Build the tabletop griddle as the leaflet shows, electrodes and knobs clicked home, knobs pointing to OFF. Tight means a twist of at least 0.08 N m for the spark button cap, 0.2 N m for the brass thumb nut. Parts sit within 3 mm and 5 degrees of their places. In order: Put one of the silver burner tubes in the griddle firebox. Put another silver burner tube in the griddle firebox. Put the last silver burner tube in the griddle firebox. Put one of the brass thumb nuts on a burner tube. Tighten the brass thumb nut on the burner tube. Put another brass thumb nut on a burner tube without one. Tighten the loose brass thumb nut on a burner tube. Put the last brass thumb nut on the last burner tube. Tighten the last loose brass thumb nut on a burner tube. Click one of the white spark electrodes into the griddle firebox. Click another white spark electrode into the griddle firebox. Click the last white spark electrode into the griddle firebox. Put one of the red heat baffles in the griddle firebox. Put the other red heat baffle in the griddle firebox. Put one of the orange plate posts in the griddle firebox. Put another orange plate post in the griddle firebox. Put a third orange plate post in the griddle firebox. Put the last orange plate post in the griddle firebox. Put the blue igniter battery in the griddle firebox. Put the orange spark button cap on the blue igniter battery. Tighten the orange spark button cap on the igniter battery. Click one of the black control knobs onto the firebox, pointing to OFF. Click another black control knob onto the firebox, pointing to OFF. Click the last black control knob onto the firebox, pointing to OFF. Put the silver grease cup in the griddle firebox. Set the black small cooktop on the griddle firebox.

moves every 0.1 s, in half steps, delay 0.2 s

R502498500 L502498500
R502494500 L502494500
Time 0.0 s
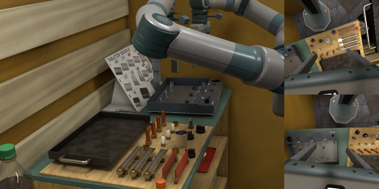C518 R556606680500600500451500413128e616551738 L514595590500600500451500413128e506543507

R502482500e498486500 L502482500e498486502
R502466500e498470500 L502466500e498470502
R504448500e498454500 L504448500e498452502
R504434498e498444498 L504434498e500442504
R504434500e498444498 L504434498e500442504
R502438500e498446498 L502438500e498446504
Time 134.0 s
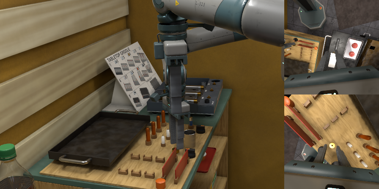C518 R520659578500600500463500593040e530581661 L515585477500600500504500400027e574529417

R500506502
hold
hold
hold
R502498502500500500460
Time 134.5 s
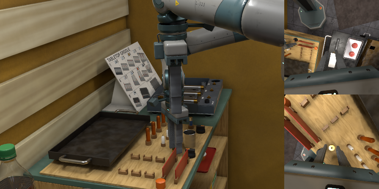C518 R519662578500600500463500593040e530582661 L515585477500600500504500400027e574529417

hold
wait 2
R502494502
R502482502
R502458502
R502428502e490456505
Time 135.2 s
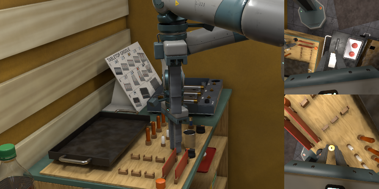C518 R519661578500600500463500593026e530581661 L515585477500600500504500400027e574529417

R503398514e491438515
R503376536e499422540
R504376572500498500500e516420569
R505396612500496500500
R506426644500490498500
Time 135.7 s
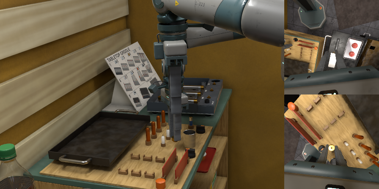C518 R519645581499600500463500593026e530570667 L515585477500600500504500400027e574529417

R507456662500484498500
R506476670502478498500
R508490672502472500500
R508494674502466500500e615484627
R508498674502462500500e622480621
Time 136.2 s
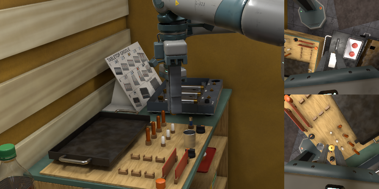C518 R520633609500600500454500589026e546562694 L515585478500600500504500400027e574529417

R508498674502460500500
R508498674502458500500
R508498674500458500500
R506498674500456500500
R506498674500456500500
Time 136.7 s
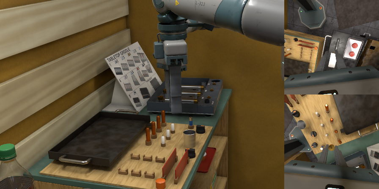C518 R521633644500600500432500574026e572559716 L515585478500600500504500400027e574529417

R508498674502456500500
R508498672502456500500
R508498672502456500500
R508496672502456500500
R508496672502456500500
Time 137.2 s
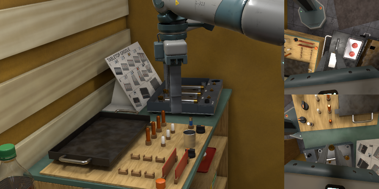C518 R522633675500600499415500553026e591558725 L515585478500600500504500400027e574529417

R508496672502456502500
R508498672502458502500
R508498672502458502500
R508498672502462500500
R508502672502466500500
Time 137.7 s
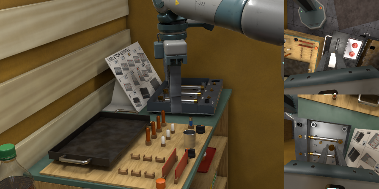C518 R524633713500600499403500523026e608556730 L515585478500600500504500400027e574529417

R506510668502472500500
R505522658502480502500
R505538638504486502500
R505552610e463510491 Le498500502
R504560574504494500500
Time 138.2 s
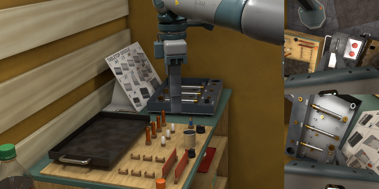C518 R525635746500600498400500503026e607557729 L515585478500600500504500400027e574529417

R502558544
R500546520
R501532508
hold
hold
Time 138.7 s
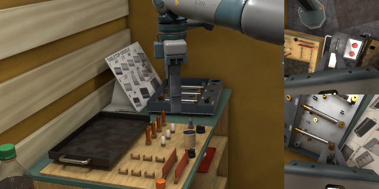C518 R525646759501600500400501499026e602559728 L515585478500600500504500400027e574529417

hold
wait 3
R502496496
R504496494
hold
hold
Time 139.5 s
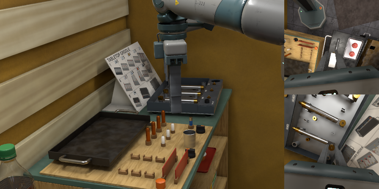C518 R525648759500600500400500499026e602559728 L515585478500600499504499400027e574529417

R502496496
hold
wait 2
R502502498
R502506498
R502510498
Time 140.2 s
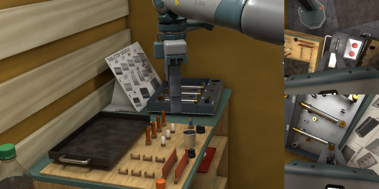C518 R525648759500600500400500499026e602559728 L515585478500600499504499400027e574529417

R502512498
R502512498
R502512498
R502512498
R502510498
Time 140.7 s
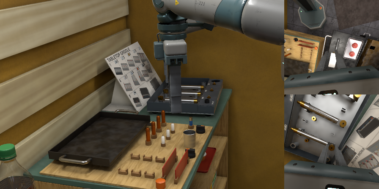C518 R525651759500600500400500499026e601560728 L515585478500600499504499400027e574529417

R502506498
R502502498
hold
hold
R502498498500548500500
R502498498500594502500
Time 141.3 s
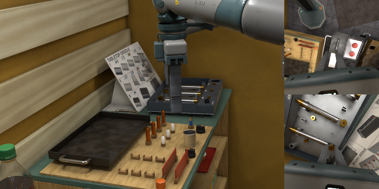C518 R525652759500600500400500499026e601560728 L515585478500600500504500400027e574529417

R502498498500634502500
R502498498500648502500
R502498498500652500500
R502498496500654502500
R502498496500654502500e496496500
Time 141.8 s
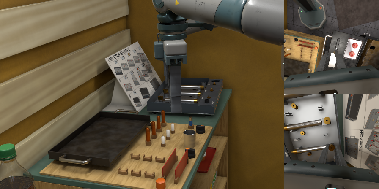C518 R525652759500600500430500571026e601561728 L515585478500600499504499400027e574529417

R502498496500654502500
R502498496500654500500
R502498496500654500500
R502498496500654500500
R502498496500654500500
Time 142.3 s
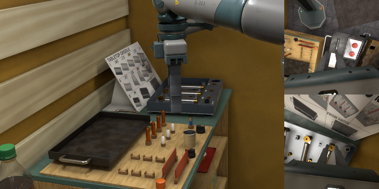C518 R525652759500600500528500596026e601560728 L515585478500600499504499400027e574529417

R502498496500654500500
R502498496500654500500
R502498496500654500500
R502498496500654500500e492496499
R502498496500654500500
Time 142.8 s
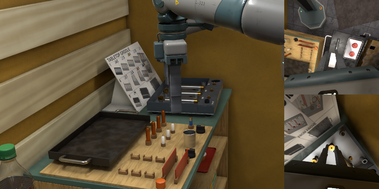C518 R525652759500600500597500523026e601560728 L515585478500600499504499400027e574529417

R502498496500654500500
R502498496500654500500
R502498496500654500500
R502498496500652500500
R502498496500642500500
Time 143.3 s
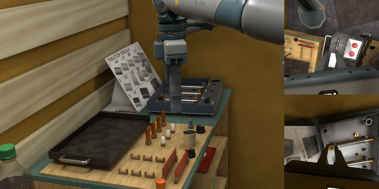C518 R525652759500600500567500426026e601560728 L515585478500600499504499400027e574529417

R502498496500626502500
R502498496500588502500
hold
R502498496500520500500
hold
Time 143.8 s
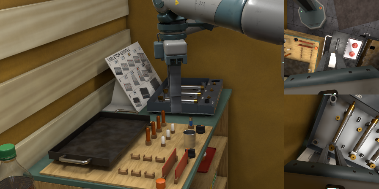C518 R525652759500600500497500400026e601560728 L515585478500600499504499400027e574529417

hold
hold
R502496498
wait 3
R502496498500500500510
R502496498500500500509
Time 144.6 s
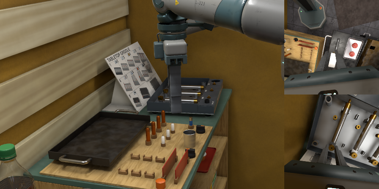C518 R525652759500600500494500400026e601560728 L515585478500600499504499400027e574529417

hold
hold
R502498498500484500500
R502498498500446500500
R502498498500408500500
R502498498500378500500
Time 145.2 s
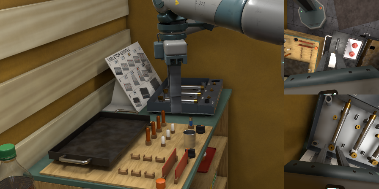C518 R525652759500600500498500400035e601560728 L515585478500600499504499400027e574529417

R502496498500360500500
R502498498500352500500
R502498498500350500500
R502496498500348500500
R502496498500348500500
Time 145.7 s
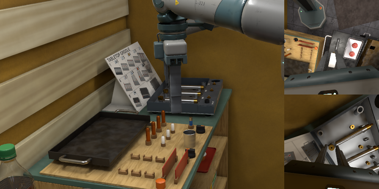C518 R525653759500600500574500433035e601561728 L515585478500600499504499400027e574529417

R502496498500348500500
R502498498500348500500
R502496498500348500500e496496498
R502498498500348500500
R502496498498348500500
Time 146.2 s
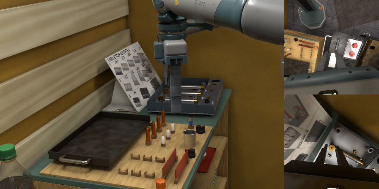C518 R525652759500600500598500521035e601561728 L515585478500600499504499400027e574529417

R502496498498348500500
R502496498500348500500
R502496498500348502500
R504498498500348502500
R504498500500348500500
